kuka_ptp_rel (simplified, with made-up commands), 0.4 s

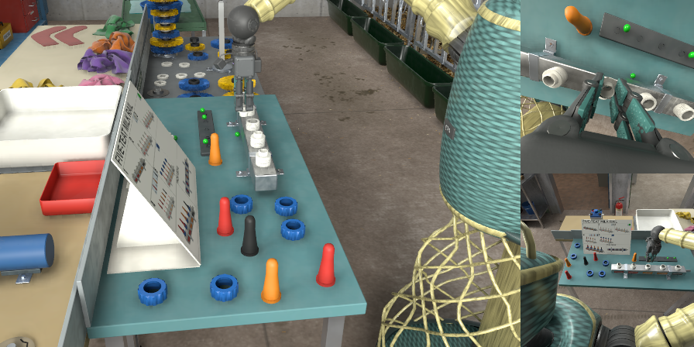R joints 135 54 35 113 -72 -67 35, 668 -354 145, 0 0 -100, 13 -99 0, 22. Torso joints 620. Base. Camera 638 1053 717, -1 -87 -50, -100 1 2

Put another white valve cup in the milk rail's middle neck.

PTP_REL {A1 1.62, A2 1.57, A3 -1.49, A4 2.81, A5 -1.23, A6 0.15, A7 1.24}
GRIP(16.1)
